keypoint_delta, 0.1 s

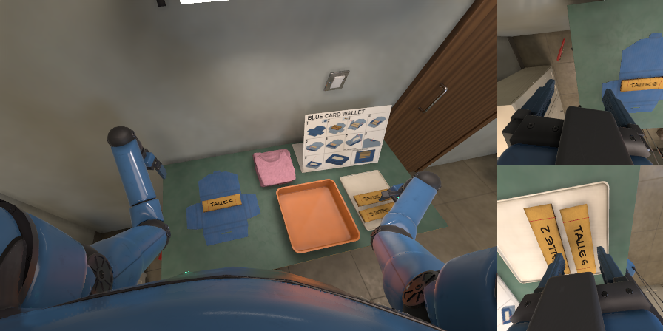R 606 827 319, 1 100 0, 24 0 -97, 63. L -396 704 410, 0 100 0, 100 0 -7, 94. Base. Camera 897, 0 84 54, 100 0 0

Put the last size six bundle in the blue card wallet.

R500507499498501500499501501 L500500500 B500500500
